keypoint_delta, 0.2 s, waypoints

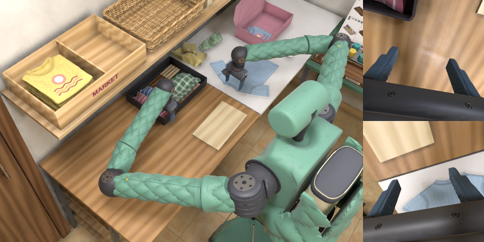R 340 1513 1417, 0 100 0, -73 0 68, 80. L -30 1514 1187, -1 100 0, 79 1 -61, 80. Base. Camera 2474, 3 80 61, 100 -4 0

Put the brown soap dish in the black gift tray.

R500500500 L495499449502498499502500499 B500500500
